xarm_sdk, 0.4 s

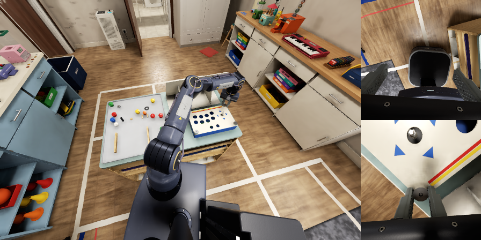R -278 -693 70, 0 0 -100, 96 -28 0, 23. L 424 131 377, 0 0 -100, 0 -100 0, 110. Base. Head -83 57. Camera -21 -72 754, 7 -55 -83, -99 -12 0
right.set_servo_cartesian([-278.4, -693.3, 70.1, -179.8, -0.1, 73.8])
right.set_gripper_position(180)
left.set_servo_cartesian([424.3, 130.9, 376.6, -179.9, 0.1, 0.0])
left.set_gripper_position(850)
base.move(0.0, 0.0, 0.0)
head.move(-83.1, 56.5)

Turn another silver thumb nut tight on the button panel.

right.set_servo_cartesian([-278.3, -693.1, 70.2, -179.7, -0.1, 73.0])
right.set_gripper_position(296)
left.set_servo_cartesian([424.2, 130.8, 376.7, -180.0, 0.1, 0.0])
head.move(-83.0, 56.5)
